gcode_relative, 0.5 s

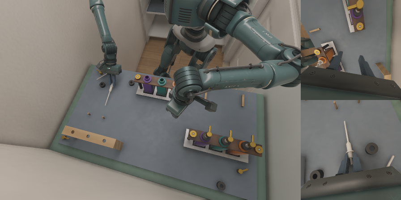R 555 -70 25, 46 34 -82, 60 -80 0, 13. L 440 359 245, 0 0 -100, 99 13 0, 50. Base. Camera 608 463 783, -19 -36 -91, -77 64 -9

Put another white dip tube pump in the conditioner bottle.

T1 G91 G1 X-7.3 Y9.0 Z42.4 A-3.0 B4.2 C-5.0 S7.3
